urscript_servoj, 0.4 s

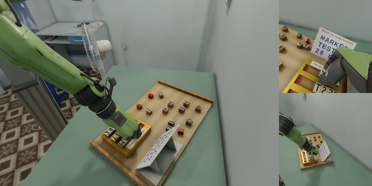R joints -56 64 83 -20 133, 176 -590 883, 18 19 -97, 32 -94 -12, 16, tips 16 25 125, 15 69 125, 7 44 63, -10 43 56. Torso joints 894. Base. Camera 46 -919 1361, 37 67 -64, 84 -54 -8
servoj([-0.9689, 1.1100, 1.4426, -0.3557, 2.3136])
rq_move(212)
set_thumb([0.016, 0.025, 0.125])
set_index([0.015, 0.069, 0.125])
set_middle([0.007, 0.044, 0.063])
set_ring([-0.010, 0.043, 0.056])
set_torso([0.894])
set_base([0.000, 0.000, 0.0000])

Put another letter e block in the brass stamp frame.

servoj([-0.9703, 1.1999, 1.5784, -0.5968, 2.3289])
rq_move(206)
set_thumb([0.015, 0.024, 0.125])
set_index([0.015, 0.070, 0.125])
set_middle([0.007, 0.044, 0.073])
set_ring([-0.010, 0.040, 0.066])
set_base([0.000, 0.000, 0.0001])
